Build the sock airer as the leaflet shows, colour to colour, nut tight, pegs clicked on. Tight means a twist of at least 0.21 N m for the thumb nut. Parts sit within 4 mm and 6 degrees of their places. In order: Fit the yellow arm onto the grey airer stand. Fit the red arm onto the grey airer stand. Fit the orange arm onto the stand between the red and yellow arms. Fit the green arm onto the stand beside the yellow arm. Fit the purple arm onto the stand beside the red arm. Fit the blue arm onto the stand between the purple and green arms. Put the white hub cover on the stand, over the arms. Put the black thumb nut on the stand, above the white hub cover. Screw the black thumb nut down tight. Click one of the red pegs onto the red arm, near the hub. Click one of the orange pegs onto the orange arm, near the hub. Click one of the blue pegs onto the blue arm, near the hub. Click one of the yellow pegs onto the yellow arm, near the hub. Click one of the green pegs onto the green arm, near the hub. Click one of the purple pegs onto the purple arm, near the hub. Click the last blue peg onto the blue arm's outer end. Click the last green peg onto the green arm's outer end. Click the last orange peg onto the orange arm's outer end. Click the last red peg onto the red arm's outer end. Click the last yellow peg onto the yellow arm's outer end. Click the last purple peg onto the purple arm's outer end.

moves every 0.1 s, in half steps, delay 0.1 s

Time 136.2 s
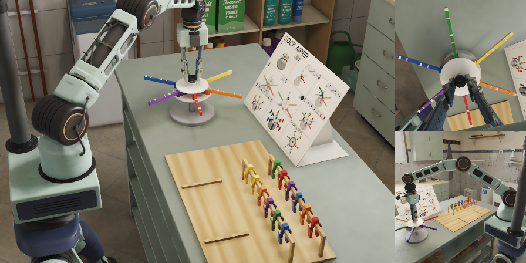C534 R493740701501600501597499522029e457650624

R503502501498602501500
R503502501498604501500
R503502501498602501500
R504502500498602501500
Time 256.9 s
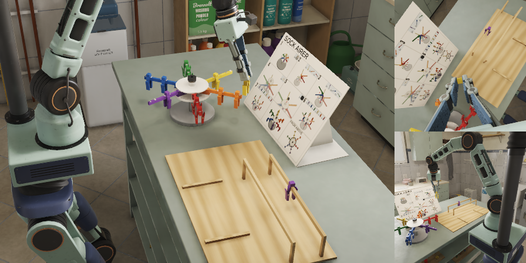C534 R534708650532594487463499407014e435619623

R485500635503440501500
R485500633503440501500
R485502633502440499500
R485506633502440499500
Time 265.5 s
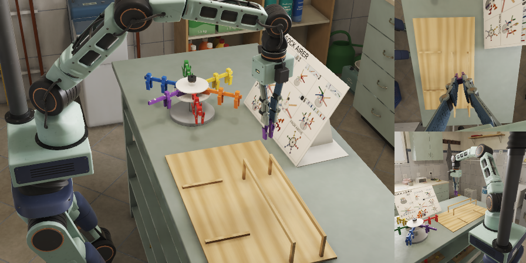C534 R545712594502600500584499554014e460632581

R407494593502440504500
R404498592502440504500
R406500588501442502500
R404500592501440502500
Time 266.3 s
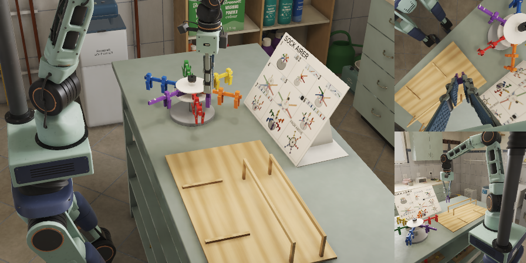C534 R504711634501600499510501599014e432614592

R406500591501442502500
R407502590501442502500
R409508589501444502500
R407518590502442504500
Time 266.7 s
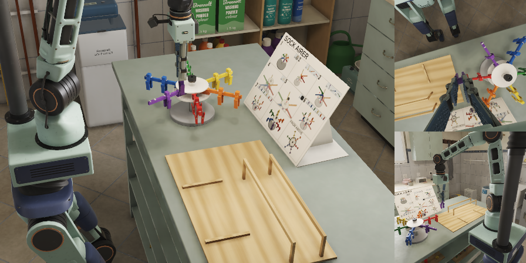C534 R483711653501600499467501594014e423611598

R408528587502446504500
R420548576503464501500
R431566566503484501500
R457566543
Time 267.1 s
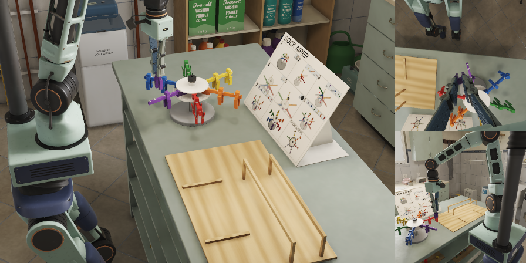C534 R465720671500600499438501578014e425611602

R483552518
R495530503e526508502
hold
hold
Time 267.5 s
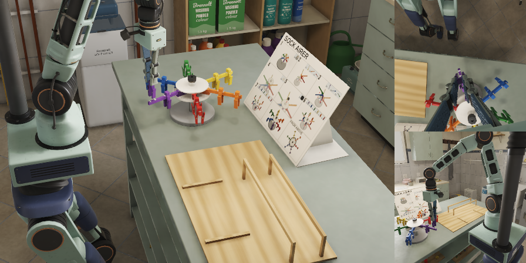C534 R461729676500600500438500578014e433614605

R500500500
R500504500
R503522501
R504540500498500501500
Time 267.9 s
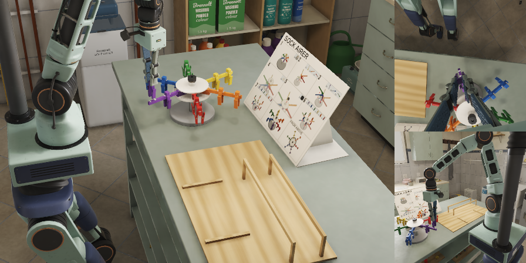C534 R461730675500600500438500578014e434614605

R503550501
R500550500
R500540500
R500532500
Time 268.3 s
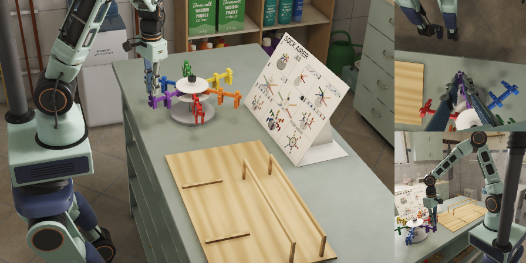C534 R461740676499600499438500578014e441618608

R500524500
R499518498
hold
R500504500
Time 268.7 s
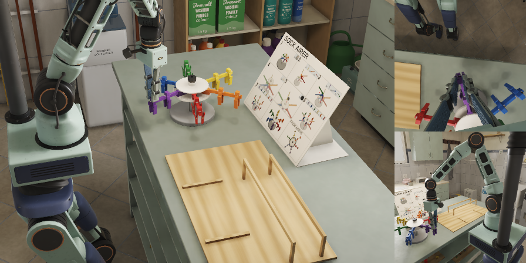C534 R461745676500600500438500578014e444620610

hold
hold
R500500500500500500500
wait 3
R500500500500500500514
hold
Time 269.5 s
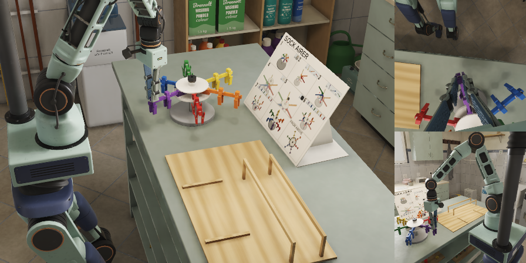C534 R461745676500600500438500578014e444620610

hold
hold
hold
hold
R500492500
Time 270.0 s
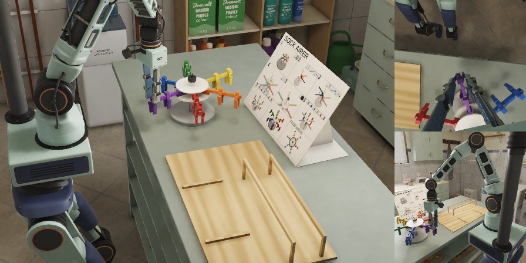C534 R461745676500600500438500578028e444620610

R500474500498500501500
R502448499
R501418497
R496402493500500500521
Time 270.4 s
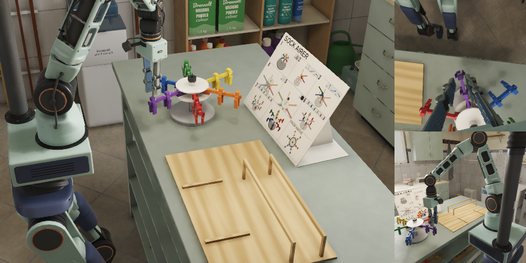C534 R461737675499600500438500578028e441618608

R493400490
R492412489500500500530
R493432490
R494458494
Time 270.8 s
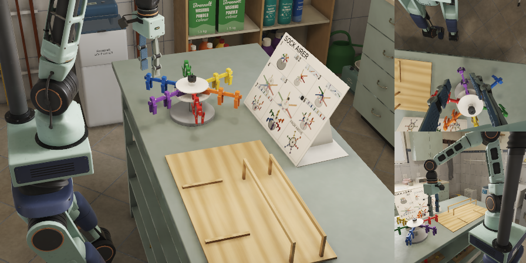C534 R460717673500600500438500578060e424611603

R499482498
hold
hold
hold
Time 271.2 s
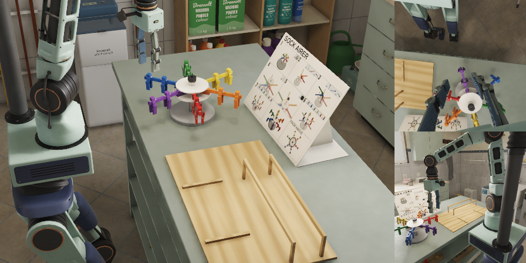C534 R459713673500600500438500578061e418610602

hold
hold
hold
hold
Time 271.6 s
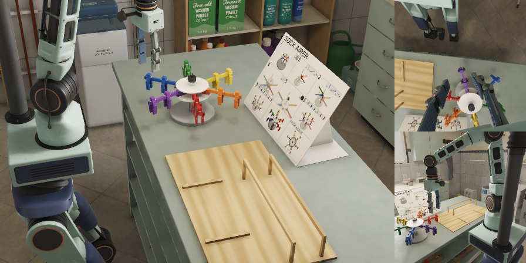C534 R459713673500600500438500578061e419610602

hold
hold
hold
hold
